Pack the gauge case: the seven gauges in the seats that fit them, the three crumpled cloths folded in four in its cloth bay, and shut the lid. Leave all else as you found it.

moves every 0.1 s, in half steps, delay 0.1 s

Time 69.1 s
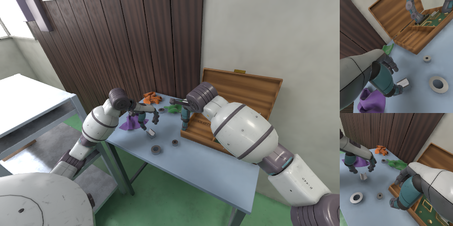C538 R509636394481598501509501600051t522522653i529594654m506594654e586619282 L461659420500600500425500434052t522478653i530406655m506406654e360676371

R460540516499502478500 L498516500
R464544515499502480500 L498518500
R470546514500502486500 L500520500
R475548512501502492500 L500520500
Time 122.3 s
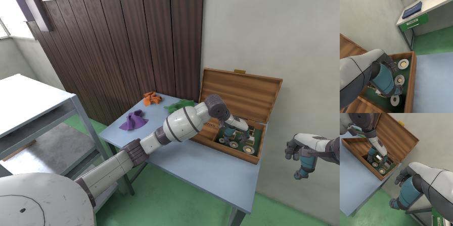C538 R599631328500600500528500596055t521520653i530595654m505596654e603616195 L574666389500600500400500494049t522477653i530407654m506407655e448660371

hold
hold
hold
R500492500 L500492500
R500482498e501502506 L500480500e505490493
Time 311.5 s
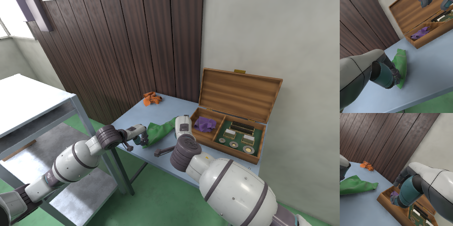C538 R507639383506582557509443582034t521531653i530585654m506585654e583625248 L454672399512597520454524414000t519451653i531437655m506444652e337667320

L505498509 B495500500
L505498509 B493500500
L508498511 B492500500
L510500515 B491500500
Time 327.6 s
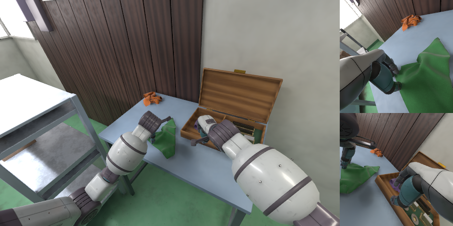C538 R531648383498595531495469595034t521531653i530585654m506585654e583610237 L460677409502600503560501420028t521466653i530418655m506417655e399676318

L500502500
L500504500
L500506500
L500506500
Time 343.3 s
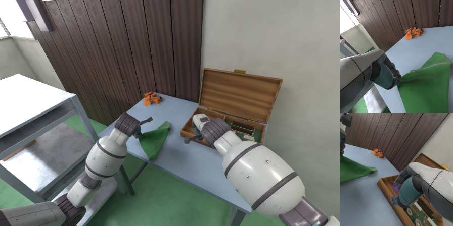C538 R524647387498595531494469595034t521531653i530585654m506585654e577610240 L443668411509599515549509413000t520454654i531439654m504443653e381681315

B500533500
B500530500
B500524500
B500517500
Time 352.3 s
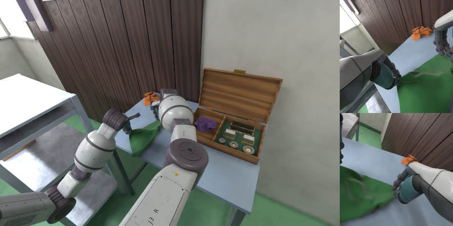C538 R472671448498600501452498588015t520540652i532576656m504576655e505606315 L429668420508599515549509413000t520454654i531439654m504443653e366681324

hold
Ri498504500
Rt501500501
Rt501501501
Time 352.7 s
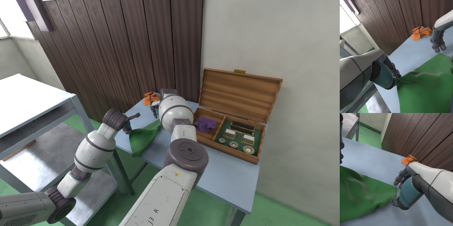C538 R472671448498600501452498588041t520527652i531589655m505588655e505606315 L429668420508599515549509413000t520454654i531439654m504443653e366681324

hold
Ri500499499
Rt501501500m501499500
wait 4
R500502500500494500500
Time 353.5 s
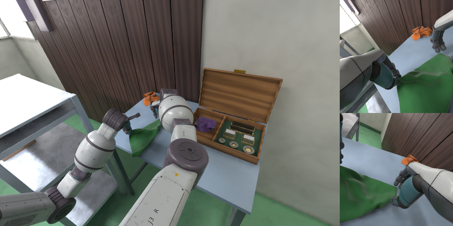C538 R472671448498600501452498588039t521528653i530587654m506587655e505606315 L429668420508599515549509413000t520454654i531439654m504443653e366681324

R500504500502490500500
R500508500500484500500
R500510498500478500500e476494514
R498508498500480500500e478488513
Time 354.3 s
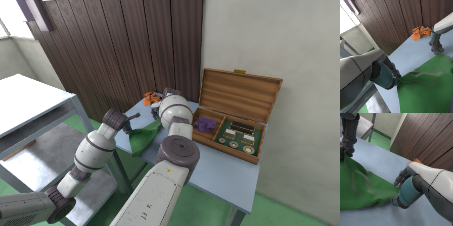C538 R472673448498600501438498578039t521528653i530588654m506587655e500605318 L428668420508599515549509413000t520454654i531439654m504443653e365681324

hold
R500500502500500500500
hold
hold
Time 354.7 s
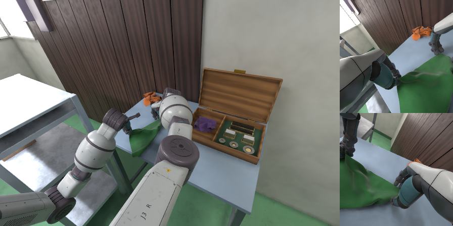C538 R472673448498600501437498578039t521528653i530587654m506587655e499605318 L429668420508599515549509413000t520454654i531439654m504443653e365681324

hold
R500502500
R500506500
R500512500
R500516500
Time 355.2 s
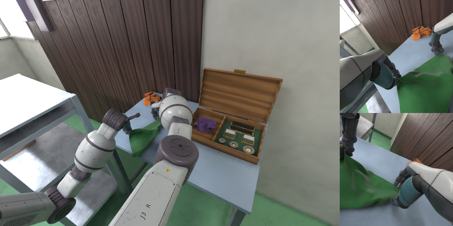C538 R472674448498600501437498578039t521528653i530587654m506587655e498605319 L429668420508599515549509413000t520454654i531439654m504443653e365681324

R500514500
R500512498
hold
hold
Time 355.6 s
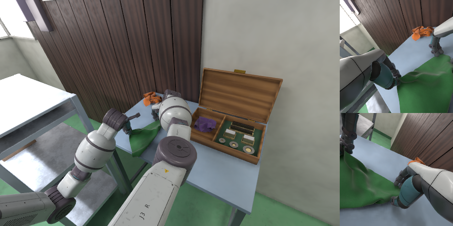C538 R472676448498600501437498578039t521528653i530587654m506587655e498607318 L428668420508599515549509413000t520454654i531439654m504443653e365681324

hold
hold
R500502500
R500504500
R500506500
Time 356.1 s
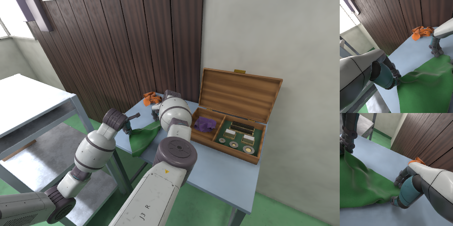C538 R472677448498600501437498578039t521528653i530587654m506587655e498607318 L428668420508599515549509413000t520454654i531439654m504443653e365681324

hold
R500506500
hold
Rt500501500
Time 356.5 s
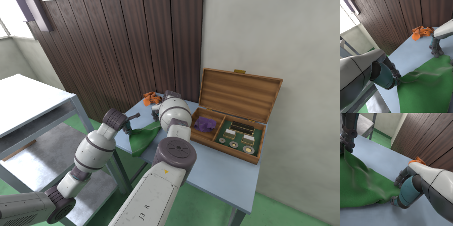C538 R472677448498600501437498578038t521528653i530588654m506587655e497607319 L429668419508599515549509413000t520454654i531439654m504443653e365680324

hold
hold
Rt500503500i500497500m500496500
Rt500504500i500496500m500495500
Rt500505500i500496500m500495500
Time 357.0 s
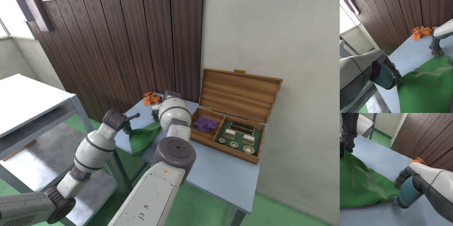C538 R472677448498600500437498578035t521529653i530585654m506584655e497607319 L428668419508599515549509413000t520454654i531439654m504443653e365681324

Ri500496500m500495500
Rt500505500i500496500m500495500
Rt500505500i500496500m500495500
R500504502t500506500i500495500m500495500
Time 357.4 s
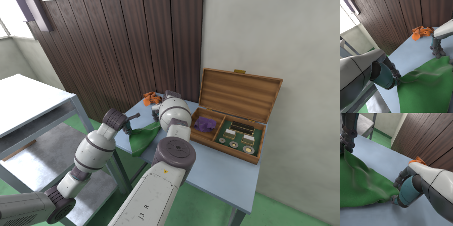C538 R472677448498600500437498578026t521532654i530580654m506578655e497607319 L428668419508599515549509413000t520454654i531439654m504443653e365681324

Rt500506500i500495500m500495500
R500506502t500506500i500495500m500495500
Rt500506500i500495500m500495500
Rt500507500i500495500m500495500
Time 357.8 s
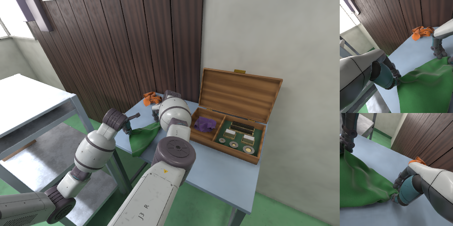C538 R472677448498600500437498578015t522537654i530574655m506572655e497607319 L428668419508599515549509413000t520454654i531439654m504443653e365681324

Rt500507499i500495500m500495500
Rt500508499i500495500m500494500
Rt500508499i500495500m500494500
Ri500494500m500494500
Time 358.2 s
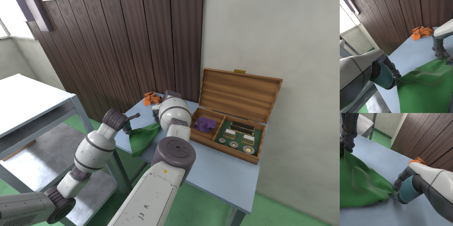C538 R472677448498600500437498578002t522544653i530569655m506565655e497607319 L428668419508599515549509413000t520454654i531439654m504443653e365681324

Rt500506500i500494500
Rt500507499i500493499
Rt500509497i499493497m500496498
R502506500t502524492i498484494m500491496
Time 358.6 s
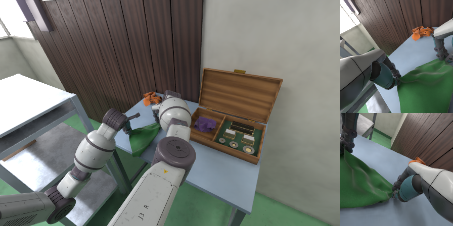C538 R472677448498600501437498578000t521545654i531566656m506563655e497607319 L428668419508599515549509413000t520454654i531439654m504443653e365681324

Rt504536485i498476489m501487493
Rt505539483i499473488m501487493
hold
hold
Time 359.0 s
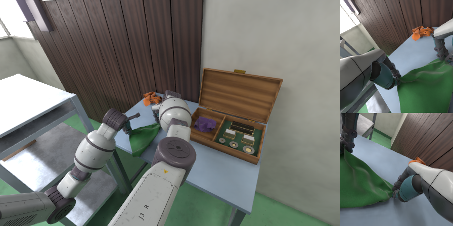C538 R472677448498600501437498578000t521546654i529565656m504561655e497607319 L428668419508599515549509413000t520454654i531439654m504443653e365681324

R502506500
hold
hold
hold
R502508500
hold
R502506500
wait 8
R502496500
R504488497e514488500
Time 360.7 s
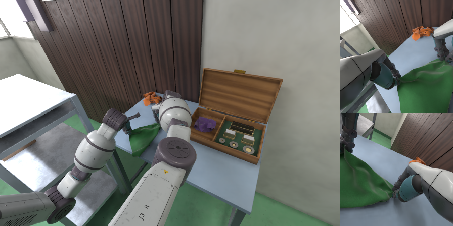C538 R472677448498600501437498578000t520546654i529564655m503560654e497607318 L428668420508599515549509413000t520454654i531439654m504443653e365681324

R506476497498502500500e522478497
R507466495500504502500e531478492
R509460491503506508500e548488481
R514462488506508511500
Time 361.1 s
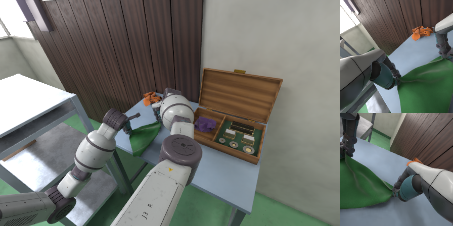C538 R473670447496600501439496579000t520551653i529561654m504559654e504603316 L428668420508599515549509413000t520454654i531439654m504443653e366680324

R514474488506508511500
R509480493505506509500
R504488497503504506500
hold
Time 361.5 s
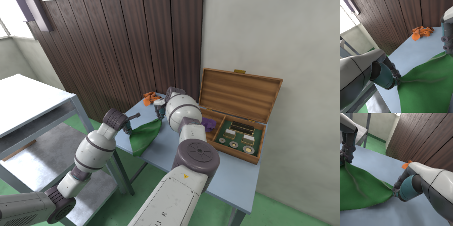C538 R475666445490599505443490582000t520551653i529561654m504559654e512603312 L429668420508599515549509413000t520454654i531439654m504443653e366681324

hold
hold
hold
R506488497505504503500 L504488499503502504500
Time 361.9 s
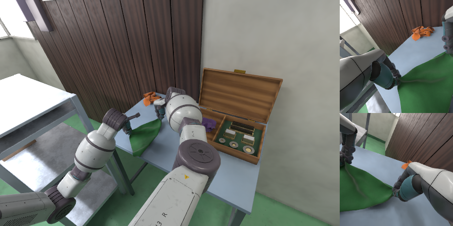C538 R475666445490599505444490582000t520551653i529561654m504559654e512604312 L428668420508599515549509413000t520454654i531439654m504443653e365681324

R513474492507508505500 L506472499507504505500
R524458486511514509500 L512454498511506509500
R528448482514516510500 L514444498514508510500
R530442482516518512500e571488448 L516436498514508512500
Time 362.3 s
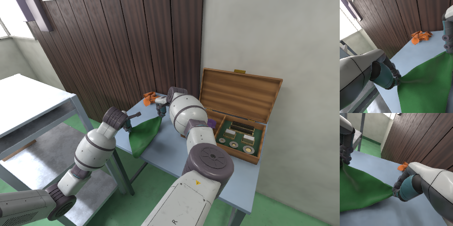C538 R478658444486598513452482586000t520551653i529561654m504559654e523603305 L430660420503598521544517412000t520454654i531439654m504443653e366678328

R528440482516518512500e567484448 L516436498516508512500
R525442478516516512500e562488449 L513438494516508512500
R520446473516512512500e557492448 L511440490516508512500e510490517
R518444469516510510500 L512440484515508508500e533504489
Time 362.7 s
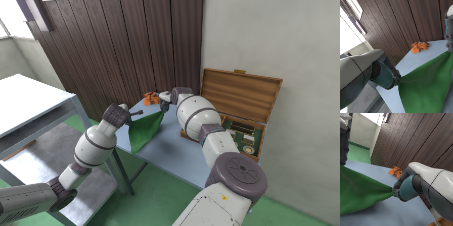C538 R483647440481595524462470588000t520551653i529561654m504559654e533601297 L433648419497595530538529412000t520454654i531439654m504442653e366675333

R517446463515506508500 L511442476517508506500e544516472
R515446462517506508500 L508442473519506505500e529512480
R513446462517506508500 L506442471519506507500
R511446462515504508500 L504442471519506505500e504498501
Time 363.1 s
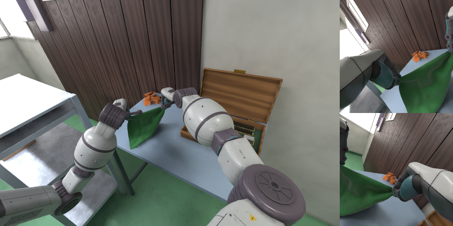C538 R486636434478590537469458585000t520551653i529561654m504559654e544598286 L435636415495591542532541415000t520454654i531439654m504442653e372677330

R511446464515504508500 L504444471519506505500e511502494
R513448462515504508500 L506446471517506506500e520506487
R513450462515504506500 L508446471517506506500
R512456470513504504500 L507454475515506504500
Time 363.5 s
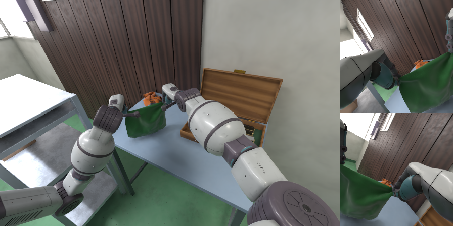C538 R488624426474584547474447581000t520551653i529561654m504559654e552598276 L436624410494584553526553419000t520454654i531439654m504442653e374677329

R507470479511504505500 L502468484511504505500
R503484492 L499484494
L500494498502500500500
R500500502
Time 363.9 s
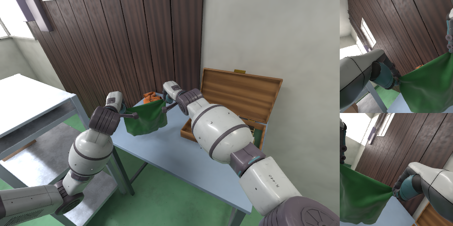C538 R489618423474581553477441578000t520551653i529561654m504559654e555600269 L436618407493581559523559422000t520454654i531439654m504442653e375676330

hold
L500500500
hold
hold
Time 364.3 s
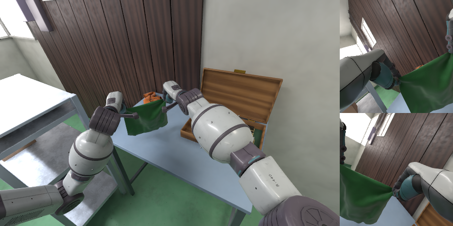C538 R489618423473581553477441578000t520551653i529561654m504559654e555600269 L437618407494581559523559422000t520454654i531439654m504442653e375676330

hold
hold
hold
hold
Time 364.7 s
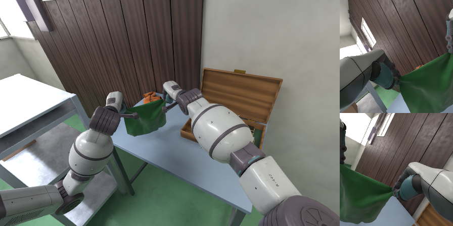C538 R489618423473581553477442578000t520551653i529561654m504559654e555600269 L437618407494581559523559422000t520454654i531439654m504442653e375676330

hold
hold
hold
hold
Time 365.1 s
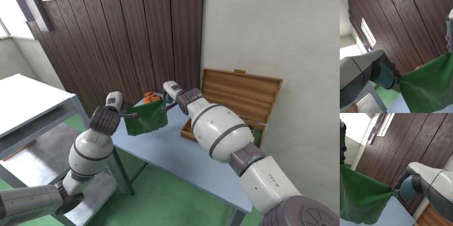C538 R489618423473581553477442578000t520551653i529561654m504559654e555600269 L437618407494581559523559422000t520454654i531439654m504442653e375676330

hold
hold
hold
hold
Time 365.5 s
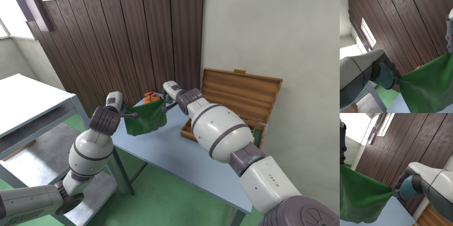C538 R489618423473581553477442578000t520551653i529561654m504559654e555600269 L437618407494581559523559422000t520454654i531439654m504442653e375676330

hold
hold
hold
hold
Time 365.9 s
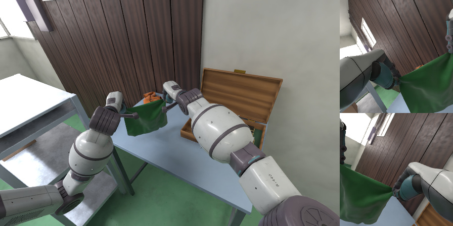C538 R489618423473581553477442578000t520551653i529561654m504559654e555600269 L437618407494581559523559422000t520454654i531439654m504442653e375676330

hold
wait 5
R503504490 L503502490502500502500
R507508479502500500500 L505508479
R510514470504500501500 L508514471504500501500
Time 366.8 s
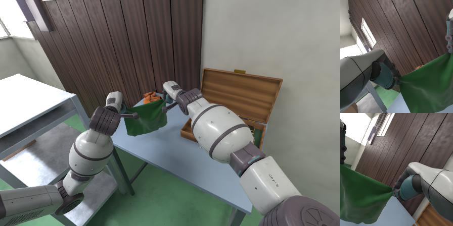C538 R489619422474581553477442578000t520551653i529561654m504559654e556600269 L437618406493580559523559423000t520454654i531439654m504442653e375677330

R510516470506500501500 L510516472504500501500
R503524490502500500500 L505522489500500500500
R496526513496500499500 L496526513496500499500
R489528534492500499500 L488530532494500497500e484502498
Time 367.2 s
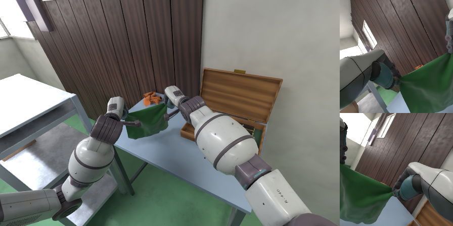C538 R491622417473579555478439576000t520551653i529561654m504559654e557604263 L438621401493579561522561424000t520454654i531439654m504442653e374679326

R488530542492500499500 L487532540492500497500
R488530544492500497500 L486530542492500497500
R490528542492500497500 L488528542492500497500
R488528542492500497500 L488528542492500497500
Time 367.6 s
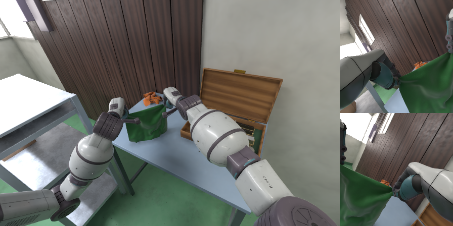C538 R489628425474582550477444580000t520551653i529561654m504559654e553603271 L436627409494582556524556421000t520454654i531439654m504442653e371679326

R488526544492500497500 L488528544492500497500
R488526544491502495500e470488547 L486526544492502497500
R488528544491502495500 L486526544492502497500
R486528544492500497500 L486528544492500497500e487494510
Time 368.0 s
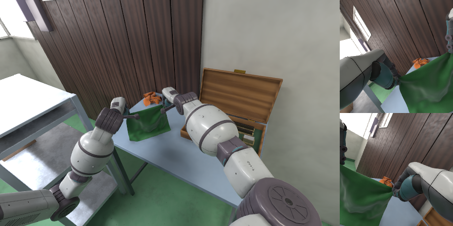C538 R486635434476586544476451583000t520551653i529561654m504559654e546601283 L433634418496586550525550417000t520454654i531439654m504442653e369679326

R488528544492500497500 L486528544492500497500
R488526544492502497500 L486526544492500497500
R488526544492502497500 L486526544492500497500
R488526546492500497500 L486526544494500497500
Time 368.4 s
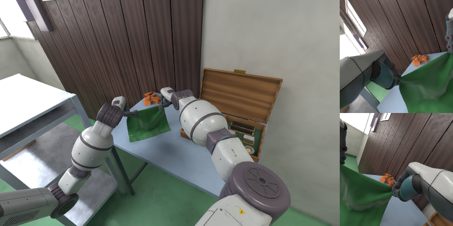C538 R483641443477590538475457587000t520551653i529561654m504559654e537601293 L430640427497590544526544414000t520454654i531439654m504442653e368678329

R488526546494500497500 L486526546494500497500
R486526546494500497500 L488526544494502497500
R488526546494502497500 L486524544494502497500
R488524546494502497500 L486524544494500497500
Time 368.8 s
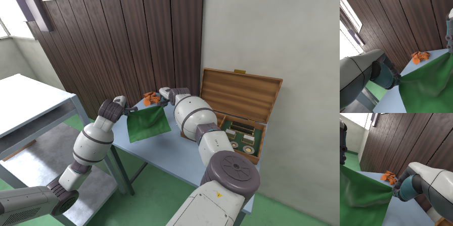C538 R481646451478592534474461588000t520551653i529561654m504559654e529602300 L428645435499592540526539412000t520454654i531439654m504442653e368677330

R488526544494502497500 L486524546494500497500
R486526546494500497500 L488524546494500497500e493490519
R488526544494500497500 L488524544494500497500e493488519
R489520538495502497500 L487520538496500499500e496490515
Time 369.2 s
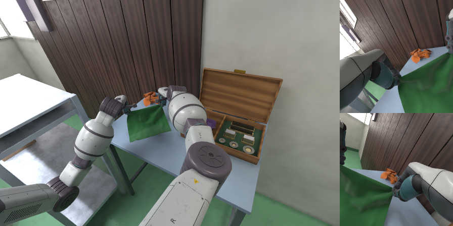C538 R478652461480594528473467591000t520551653i529561654m504559654e512603312 L425651445500594535527533410000t520454654i531439654m504442653e367674334

R492514527497502496500 L490512528496502499500
L495506511
R501502504 L500500502
hold
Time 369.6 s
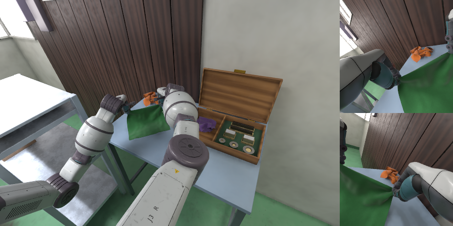C538 R476654466481595526473469591000t520551653i529561654m504559654e505602316 L424653450501595532527530409000t520454654i531439654m504442653e367673336

hold
hold
hold
hold
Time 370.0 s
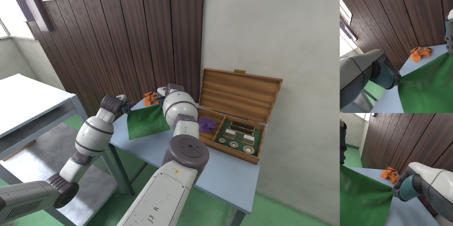C538 R477654466481595526473469591000t520551653i529561654m504559654e505603316 L424653450501595532527531409000t520454654i531439654m504442653e367673335

hold
R503504492498500500500 L501504492
R503508481496500499500 L503508481498500500500
R506514469496500499500e539498478 L506514469496500499500
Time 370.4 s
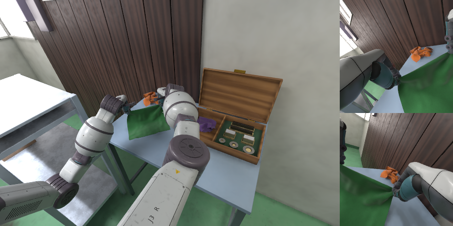C538 R477655464482595525473471592000t520551653i529561654m504559654e507603315 L424654449501595532527530408000t520454654i531439654m504442653e367674334

R509514460496500499500e549498473 L509516460494500499500
R512516454494500499500e552500470 L510518456494500499500
R512516454492500499500e548500471 L512516454494500499500
R512514456492500499500e544498472 L512514456492498497500
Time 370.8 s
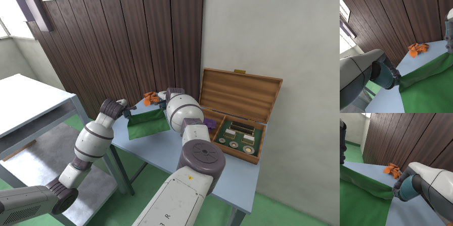C538 R479658457483596522473474593000t520551653i529561654m504559654e515602311 L426657441503596529527527408000t520454654i531439654m504442653e367676331

R514510456494500499500e543494474 L512512458492500497500
R512514456492498499500 L512516458492500499500
R512516458492498497500 L512518458494500499500
R509516466 L511516466494500499500
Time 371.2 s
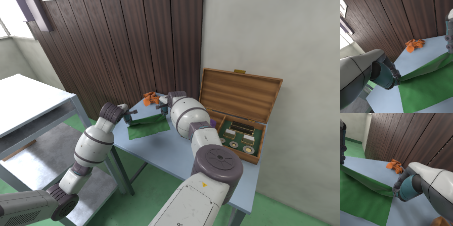C538 R481661448484597518473479594000t520551652i529562654m504559654e524602305 L428660432504597524528522406000t520454654i531439654m504442653e368679326

R509512475496500499500 L507512477494500499500
R504508487 L502506488
R501504496498500500500
hold
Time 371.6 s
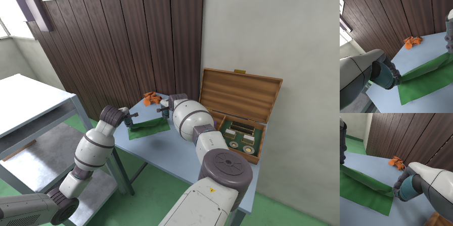C538 R483663443485598515472481594000t520551652i529562654m504559654e528602301 L430662427505598521528519406000t520454654i531439654m504442653e369681323

hold
hold
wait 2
R497500506 L497502505
R491502511 L493504511
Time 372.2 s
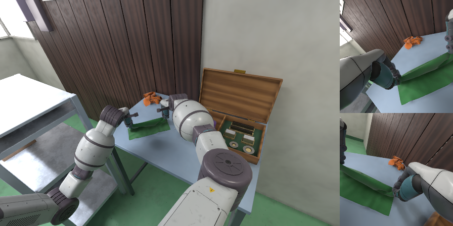C538 R483663443485598515472481594000t520551652i529562654m504559654e528602301 L430662427505598521528519406000t520454654i531439654m504442653e370681323

R486504518498500498500 L488506518498500502500
R485506520 L485508520
R485506520499500496500 L485510520498500500500
R488510514499502496500 L488512514496500501500
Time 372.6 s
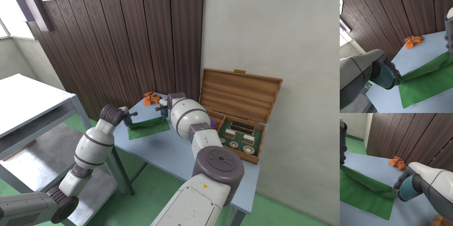C538 R480664447485598514472482594000t520551652i529562654m504559654e523603306 L427664431504598520528518406000t520454654i531439654m504442653e368680324

R494510503498502498500 L494512503
R501514492496500499500 L501514492498500500500
R506518483 L504520483496500499500
R507518481498500498500 L505518481
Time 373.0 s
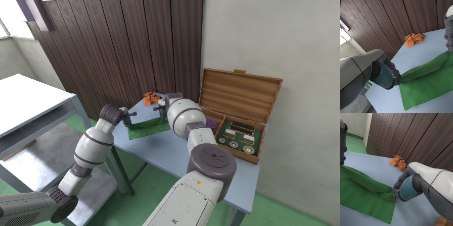C538 R479667447487598512472485595000t520551652i529562654m504559654e522603306 L426667431504598518528516405000t520454654i531439654m504442653e368681323

R507520479496500499500 L505518479496500499500
R505520479496500499500e513498492 L507518479496500499500e496506488
R507518479496500499500 L505520479496500499500e487504494
R507516481496500499500 L505518479496500499500e481502497
